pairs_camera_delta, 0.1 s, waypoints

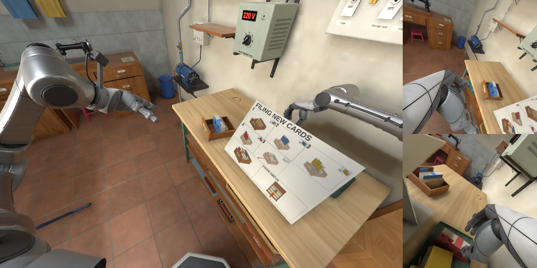R 463 -61 745, 0 72 69, -40 -63 66, 34, tips 14 25 134, 26 75 136, 7 75 136, -11 78 132. L -155 -70 471, 78 38 50, 38 35 -86, 104, tips 9 10 133, 25 -112 135, 6 -113 135, -11 -113 131. Base. Camera 1396, 0 -72 -69

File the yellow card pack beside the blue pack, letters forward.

R: position x=-2 y=+14 z=+22 rotation rx=+0.2 ry=-0.3 rz=-0.2 grip=+9 thumb thumb_x=-1 thumb_y=-3 thumb_z=+0 index index_x=-1 index_y=+5 index_z=-1 middle middle_x=+0 middle_y=+5 middle_z=+0 ring ring_x=+0 ring_y=+2 ring_z=-1 | L: position x=+0 y=+0 z=-1 rotation rx=+0.1 ry=+0.0 rz=+0.0 | base forward=+0 left=+0 turn_left=+0.0
